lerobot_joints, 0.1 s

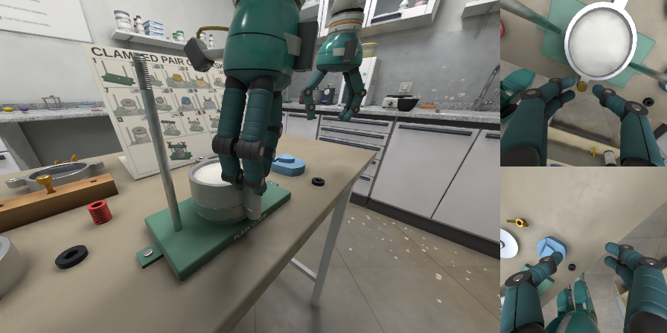R joints 92 99 -74 106 -77 84 -31, 435 -419 127, 1 0 -100, -51 -86 0, 62, tips 0 -40 145, 12 39 146, -12 40 147. L joints 122 13 -85 91 -76 80 45, 327 -146 90, 0 5 -100, 55 -83 -5, 25, tips 0 22 146, 12 -21 147, -12 -20 146. Torso joints 448. Base. Head -32 24. Camera 184 -48 174, 78 -48 -41, -52 -85 0
{"right_j1.pos": 92.0, "right_j2.pos": 98.8, "right_j3.pos": -74.4, "right_j4.pos": 105.8, "right_j5.pos": -77.0, "right_j6.pos": 84.0, "right_j7.pos": -30.9, "right_grip.pos": 49, "right_thumb_x.pos": 0.0, "right_thumb_y.pos": -40.0, "right_thumb_z.pos": 145.3, "right_index_x.pos": 11.5, "right_index_y.pos": 39.4, "right_index_z.pos": 146.3, "right_middle_x.pos": -11.5, "right_middle_y.pos": 39.5, "right_middle_z.pos": 146.8, "left_j1.pos": 122.2, "left_j2.pos": 13.2, "left_j3.pos": -84.8, "left_j4.pos": 91.2, "left_j5.pos": -76.0, "left_j6.pos": 80.3, "left_j7.pos": 45.0, "left_grip.pos": 20, "left_thumb_x.pos": 0.0, "left_thumb_y.pos": 21.8, "left_thumb_z.pos": 145.6, "left_index_x.pos": 11.5, "left_index_y.pos": -20.5, "left_index_z.pos": 146.9, "left_middle_x.pos": -11.5, "left_middle_y.pos": -20.2, "left_middle_z.pos": 146.5, "t1.pos": 448.2, "forward.pos": 0.0, "left.pos": 0.0, "turn_left.pos": 0.0, "pan.pos": -31.6, "tilt.pos": 24.2}

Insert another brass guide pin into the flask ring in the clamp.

{"right_j1.pos": 92.0, "right_j2.pos": 98.8, "right_j3.pos": -74.4, "right_j4.pos": 105.8, "right_j5.pos": -77.0, "right_j6.pos": 84.0, "right_j7.pos": -30.9, "right_grip.pos": 50, "right_thumb_x.pos": 0.0, "right_thumb_y.pos": -40.3, "right_thumb_z.pos": 145.3, "right_index_x.pos": 11.5, "right_index_y.pos": 39.7, "right_index_z.pos": 146.3, "right_middle_x.pos": -11.5, "right_middle_y.pos": 39.9, "right_middle_z.pos": 146.9, "left_j1.pos": 122.4, "left_j2.pos": 13.3, "left_j3.pos": -84.6, "left_j4.pos": 91.1, "left_j5.pos": -75.8, "left_j6.pos": 80.5, "left_j7.pos": 44.9, "left_grip.pos": 19, "left_thumb_x.pos": 0.0, "left_thumb_y.pos": 20.9, "left_thumb_z.pos": 145.6, "left_index_x.pos": 11.5, "left_index_y.pos": -20.4, "left_index_z.pos": 146.9, "left_middle_x.pos": -11.5, "left_middle_y.pos": -20.4, "left_middle_z.pos": 146.4, "t1.pos": 448.2, "forward.pos": 0.0, "left.pos": 0.0, "turn_left.pos": 0.0, "pan.pos": -31.6, "tilt.pos": 24.2}
